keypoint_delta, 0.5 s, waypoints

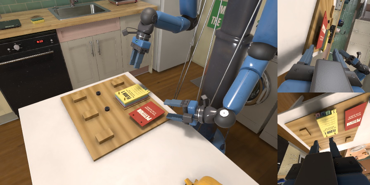R -22 437 780, -29 92 -25, 47 -9 -88, 37. L 127 548 578, -85 24 47, -21 -97 12, 65. Base. Camera 612, 0 62 79, 100 1 0

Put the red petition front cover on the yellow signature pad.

R500500500 L471507515501501501501501501 B500500500
